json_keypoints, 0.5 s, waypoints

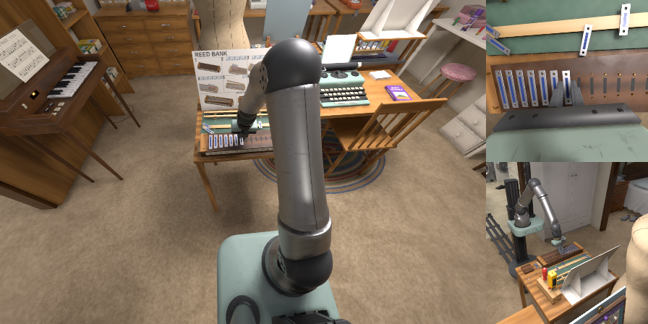R 588 94 817, 26 10 -96, 1 -100 -10, 14. Camera 4 143 1452, 57 -5 -82, -10 -100 0
{"arm": {"points": [556.9, 82.2, 932.0, 587.4, 110.8, 818.2, 587.8, 77.3, 814.9]}}

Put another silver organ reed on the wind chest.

{"arm": {"points": [556.9, 82.3, 932.0, 587.3, 118.3, 819.0, 587.9, 69.9, 814.2]}}
